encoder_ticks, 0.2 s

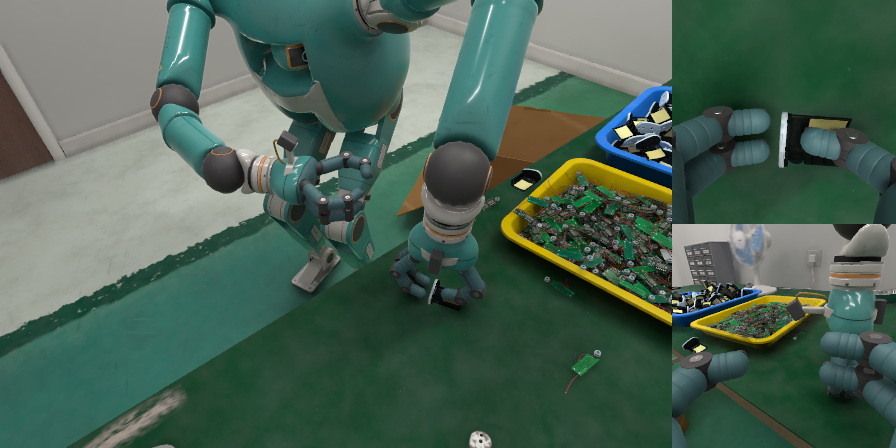R joints 93 1 -50 59 126 -40 12, 429 371 128, -27 96 -1, 96 27 -1, 46, tips 0 -32 130, 12 31 130, -12 31 131. L joints -22 135 11 83 -39 54 88, 475 501 2, -4 -6 -100, -10 99 -6, 20, tips 0 20 129, 12 -17 131, -12 -17 130. Torso joints 330. Camera 889 628 545, -60 -42 -68, -51 86 -8
3103,2055,1479,2720,3485,1589,2190,46,0,-32,130,12,31,130,-12,31,131,1799,3579,2173,2993,1605,2659,3052,20,0,20,129,12,-17,131,-12,-17,130,330

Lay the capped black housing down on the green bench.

3103,2055,1479,2720,3485,1589,2190,46,0,-32,129,12,31,130,-12,32,131,1803,3579,2171,2993,1604,2661,3053,21,0,20,129,12,-18,131,-12,-18,130,330
